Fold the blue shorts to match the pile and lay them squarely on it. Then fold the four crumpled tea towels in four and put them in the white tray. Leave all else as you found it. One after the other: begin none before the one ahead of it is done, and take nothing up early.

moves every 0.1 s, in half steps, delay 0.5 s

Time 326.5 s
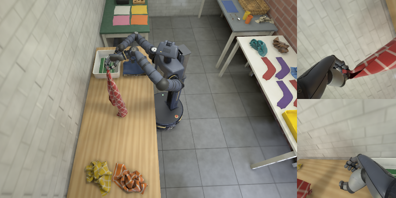C558 R407790523501562421400500499044t515518624i521576626m504576625r487576622l472579609e464781632 L429709445455521413589500454000t516453621i522441626m504447624r488449622l472447609e524724422

hold
hold
hold
hold
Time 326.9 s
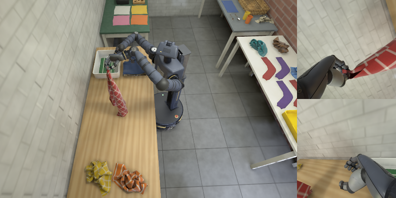C558 R407791523501562421400500499044t515518624i521576626m504576625r487576622l472579609e464781632 L429709445455521413589500454000t516453621i522441626m504447624r488449622l472447609e524724422

hold
hold
hold
hold
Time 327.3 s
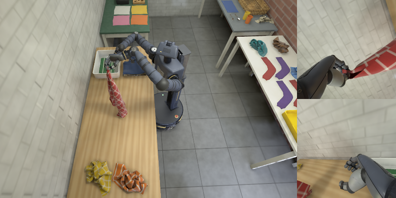C558 R407791523501562421400500499044t515518624i521576626m504576625r487576622l472579609e464781632 L429709445455521413589500454000t516453621i522441626m504447624r488449622l472447609e524724422

hold
hold
hold
hold
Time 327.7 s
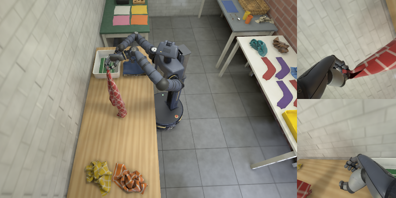C558 R407790523501562421400500499044t515518624i521576626m504576625r487576622l472579609e464781632 L429709445455521413589500454000t516453621i522441626m504447624r488449622l472447609e524724422

hold
hold
hold
hold
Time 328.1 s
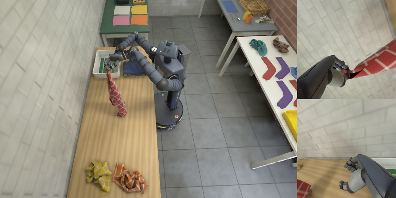C558 R407790523501562421400500499044t515518624i521576626m504576625r487576622l472579609e464781632 L429709445455521413589500454000t516453621i522441626m504447624r488449622l472447609e524724422

hold
hold
hold
hold
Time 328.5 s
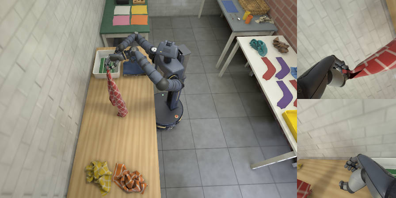C558 R407790523501562421400500499044t515518624i521576626m504576625r487576622l472579609e464781632 L429709445455521413589500454000t516453621i522441626m504447624r488449622l472447609e524724422

hold
hold
hold
hold
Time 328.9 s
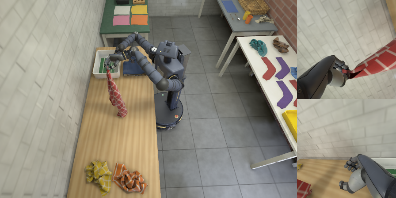C558 R407790523501562421400500499044t515518624i521576626m504576625r487576622l472579609e464781632 L429709445455521413589500454000t516453621i522441626m504447624r488449622l472447609e524724422

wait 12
L501500485500502500500
R502502501 L500500469500504500500
R502502501 L499500448500508500500
R502504501500498500500 L498500436500510500500e524520456
R501504503 L499500430500510500500e527522455
R500506504 L500498433500510500500e526526457
R502508505500498500500 L500500433500512500500e524530456
R503510504 L498500432500514500500e526532457
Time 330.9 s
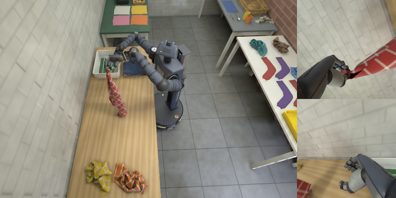C558 R407791523501562421400500499044t515518624i521576626m504576625r487576622l472579609e465782633 L429709441453521414588500452000t516453621i522441626m504446624r488449622l472447609e526727418

R504512504500498500500 L499500430500518500500
R505516507500496500500 L501502436500522500500
R506520510 L503514463500526500500
R506522510497498501500 L502530492500526500500
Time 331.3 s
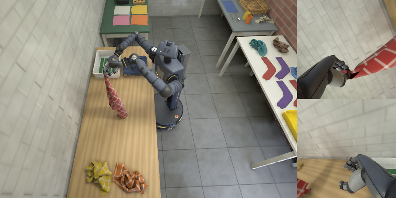C558 R407792524502562421400500498044t515518624i521576626m504576625r487576622l472579609e466782633 L429709425445521419583500444000t516453621i522441626m504446624r488449622l472447609e532732408

R506520510497498501500 L501546512499522502500
R505520507498496499500 L501558521499518502500
R504518504 L501562525500516500500
R504516506500498500500 L501562525501514498500e514530480
